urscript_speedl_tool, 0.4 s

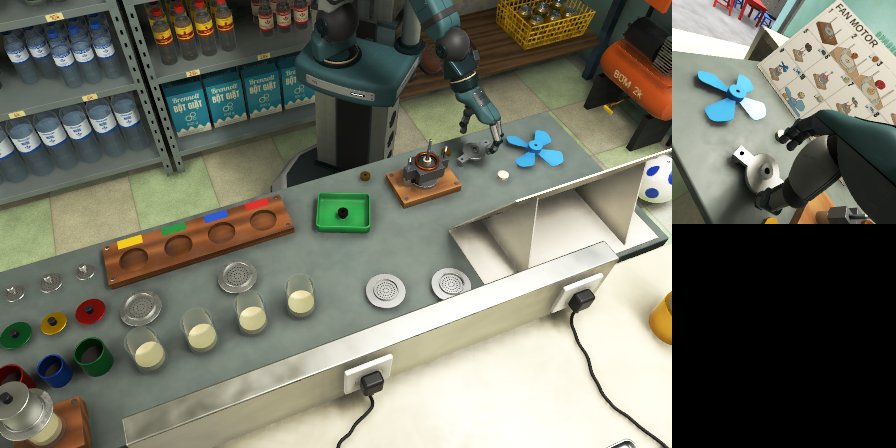R 340 923 987, 0 100 0, 66 0 -75, 71, tips 15 4 124, 24 90 125, 7 90 125. Base. Camera 1784, 0 79 62, 100 0 0

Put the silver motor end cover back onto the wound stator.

speedl(in_tool([-0.002, 0.001, 0.030, -0.01, -0.02, -0.02]), a=5)
rq_move(66)
set_thumb([0.000, 0.000, 0.000])
set_index([0.000, 0.000, 0.000])
set_middle([0.000, 0.000, 0.000])
set_base([0.000, 0.000, 0.000])
